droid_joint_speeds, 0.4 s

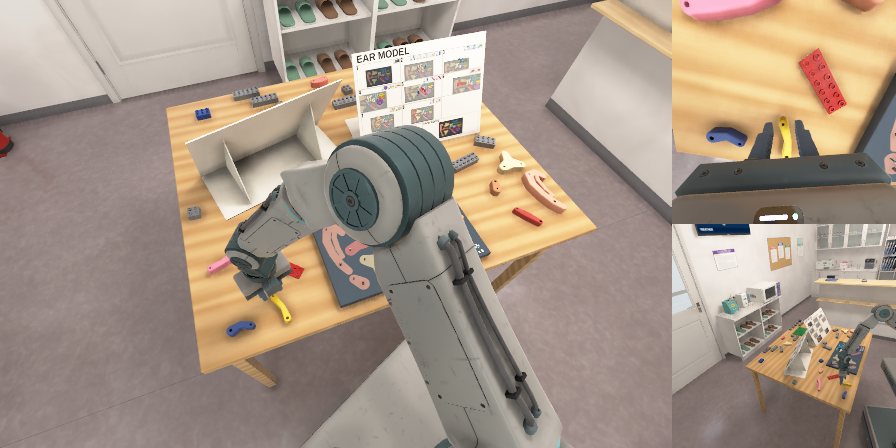R joints -73 53 25 102 -37 34 37, 42 511 45, 0 0 -100, 100 -10 0, 30. Torso joints 521. Base. Head 48 58. Camera -30 201 788, 35 39 -85, 74 -67 0

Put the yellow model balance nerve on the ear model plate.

[-0.04, 0.13, -0.05, -0.04, -0.09, -0.09, 0.09, 0.73, 0.003, 0.000, 0.000, 0.000, 0.00, 0.00]
